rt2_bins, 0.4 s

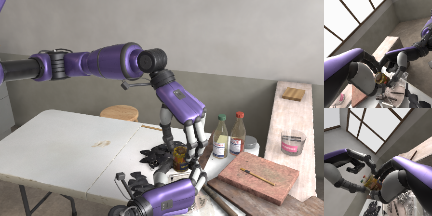R 741 139 170, 58 82 -1, 82 -58 2, 50, tips 26 42 217, 42 118 219, 11 118 219, -18 75 98, -39 73 89. L 742 145 226, 1 -2 -100, -35 93 -2, 65, tips 26 -36 218, 41 -127 219, 11 -127 219, -17 -71 116, -37 -69 104. Camera 220 -827 935, 38 81 -44, 90 -43 -2

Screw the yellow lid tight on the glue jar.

0 128 128 128 128 128 128 201 128 128 128 128 128 128 128 128 128 128 128 128 128 128 128 128 128 128 128 128 128 170 128 129 128 128 133 128 128 133 128 128 128 128 128 128 128
